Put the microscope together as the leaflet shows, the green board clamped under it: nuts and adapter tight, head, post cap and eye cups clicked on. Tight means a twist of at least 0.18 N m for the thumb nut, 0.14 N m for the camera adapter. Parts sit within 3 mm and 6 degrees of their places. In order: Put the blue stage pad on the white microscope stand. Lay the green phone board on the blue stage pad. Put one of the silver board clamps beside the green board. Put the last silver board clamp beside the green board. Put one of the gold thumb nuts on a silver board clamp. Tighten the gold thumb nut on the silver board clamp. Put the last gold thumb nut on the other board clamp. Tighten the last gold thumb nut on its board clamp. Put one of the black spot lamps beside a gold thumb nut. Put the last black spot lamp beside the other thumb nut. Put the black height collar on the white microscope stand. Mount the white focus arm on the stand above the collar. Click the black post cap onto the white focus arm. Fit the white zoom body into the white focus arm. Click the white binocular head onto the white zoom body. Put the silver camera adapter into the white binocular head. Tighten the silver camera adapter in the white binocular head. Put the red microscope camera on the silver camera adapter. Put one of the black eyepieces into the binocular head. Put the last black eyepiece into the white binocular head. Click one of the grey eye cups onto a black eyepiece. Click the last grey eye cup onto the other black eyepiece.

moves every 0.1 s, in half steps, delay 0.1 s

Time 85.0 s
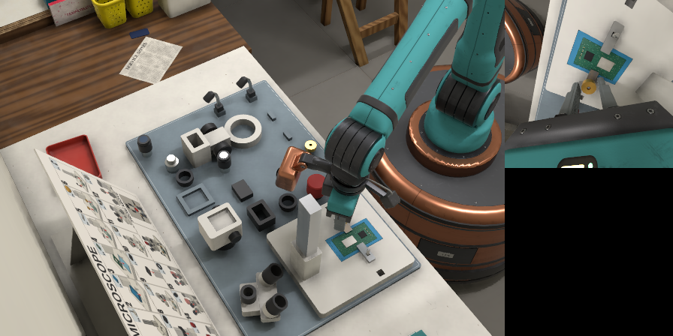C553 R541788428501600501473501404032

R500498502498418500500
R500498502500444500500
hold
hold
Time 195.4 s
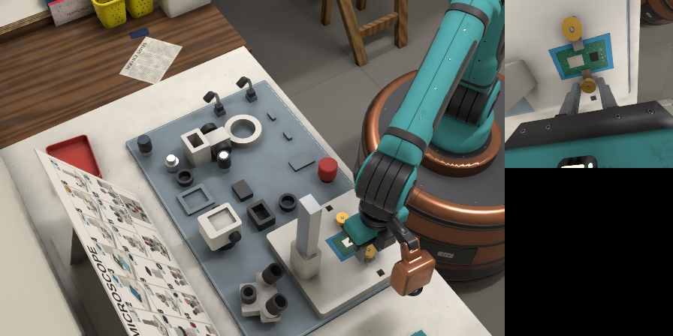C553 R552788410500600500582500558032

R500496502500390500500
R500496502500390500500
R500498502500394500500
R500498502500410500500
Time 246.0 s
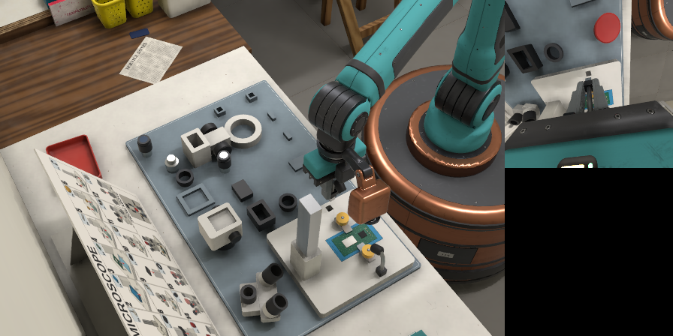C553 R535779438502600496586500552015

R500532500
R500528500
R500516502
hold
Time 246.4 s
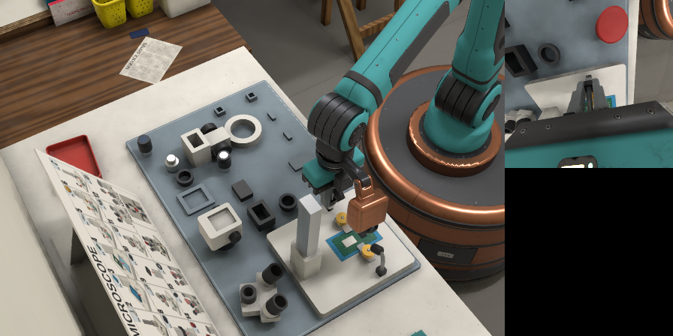C553 R535785437502600496586500552015

R500500502
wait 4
R501498504
hold
hold
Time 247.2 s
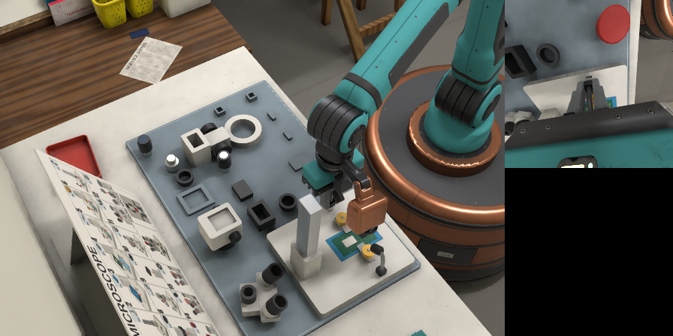C553 R535786437502600496586500552015

hold
R500500502
R500502502
R500506502
R502506502
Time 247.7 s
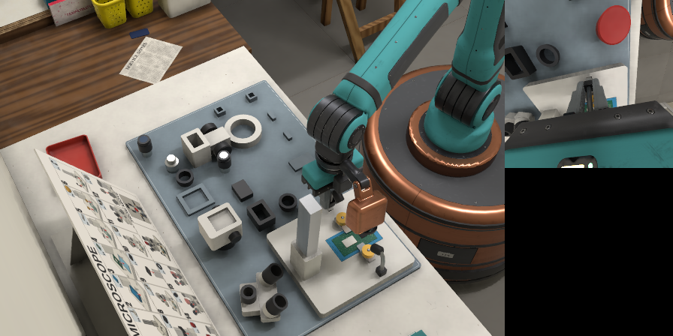C553 R535787438502600496586500552015

R502504502
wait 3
R502500504
hold
R504502503
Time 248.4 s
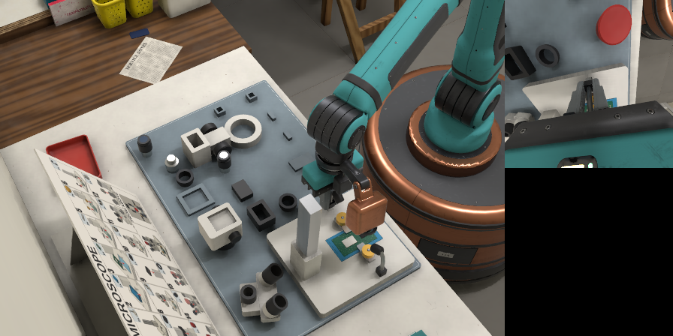C553 R535787438502600496586501552015

hold
hold
hold
R502502502
R502506502
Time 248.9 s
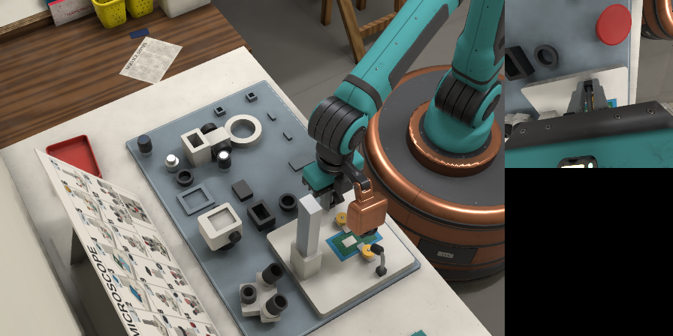C553 R535788438501600496586501552015

R502510502
R500510502
R500508502
R500506502
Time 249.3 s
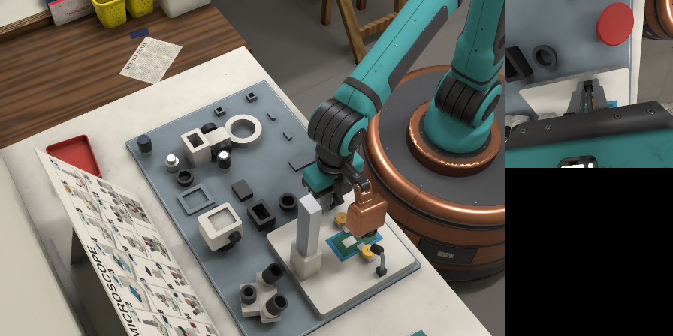C553 R535789438501600496586501552015

hold
hold
hold
R502496502500500500523
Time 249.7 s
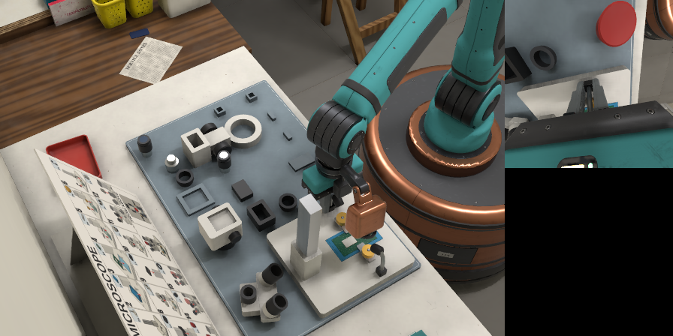C553 R535790438502600496586500552015

hold
hold
hold
hold
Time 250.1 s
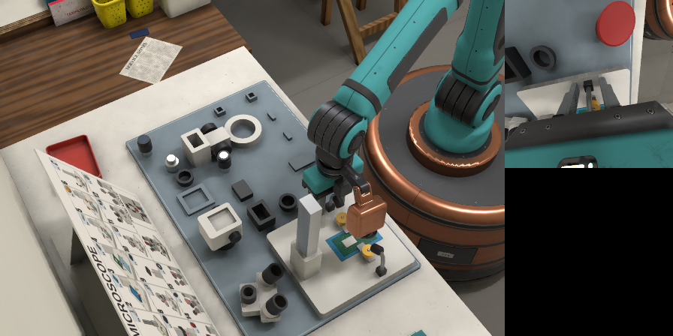C553 R535790438502600496586500552038

hold
R500484502
R500468502502500500500
R499446504
R501432504504500501500
R499420504
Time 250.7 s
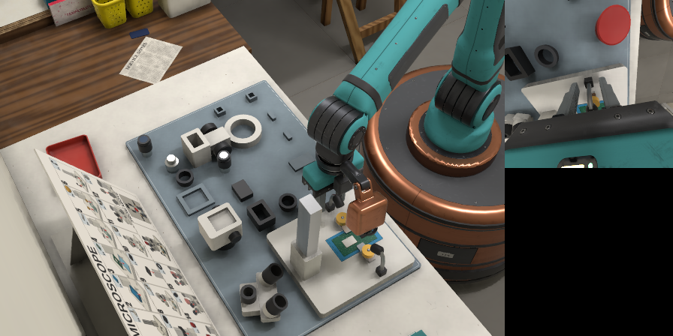C553 R535786438502600497586500552038

R498416502504498503505
R492424503502488504500
R488440504501478506500
R480464505499466508500
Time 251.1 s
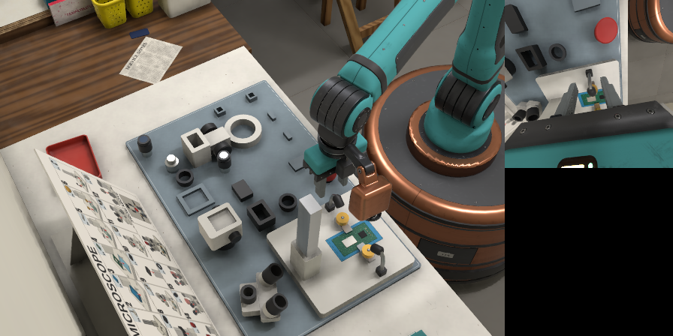C553 R534772438500600499585500553043

R476484505499460508500
R472498502497456508500
R470502500497456508503
R470502500497456508500
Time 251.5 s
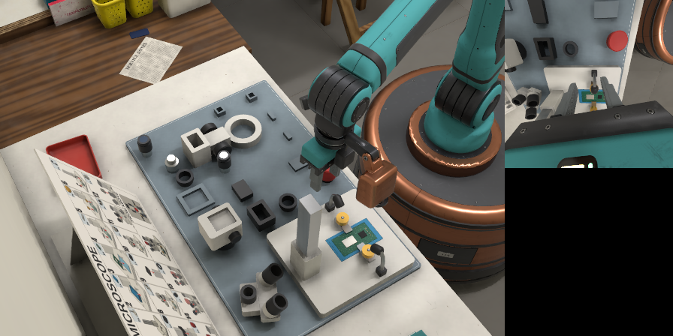C553 R531768438496600498570504571043

R472502502499456510505
R472502502499456510500
R472502502499456510500
R472502502499456510500
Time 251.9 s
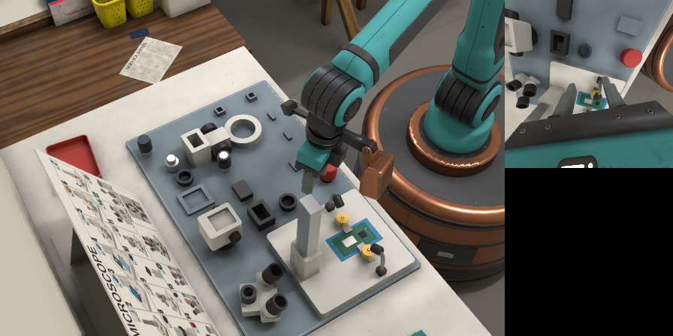C553 R525769438491600495548508587048

R472500502501456510504
R472500502501458510500
R470500502501458510500
R470502502502458512500
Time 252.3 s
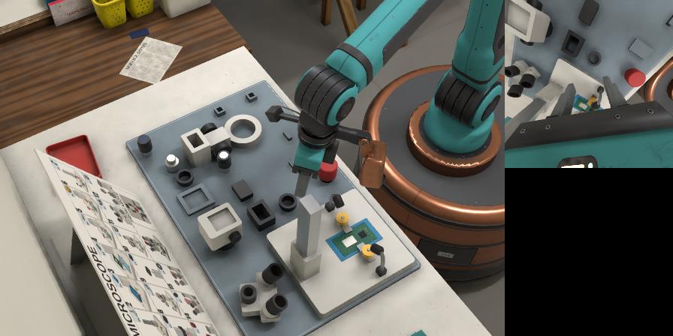C553 R520770438487599493523510597052

R472500502502456512504
R474500499504456512500
R474500499504456512500
R472502500504458514500
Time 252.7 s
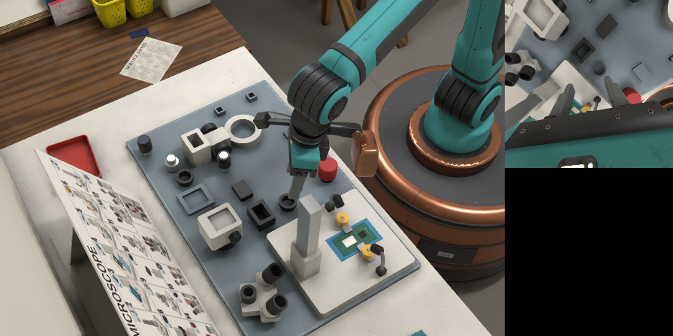C553 R515770438483598490495510599056

R472502502504458514504
R472502504504458514500
R474502501506458513500
R476512501505462511500
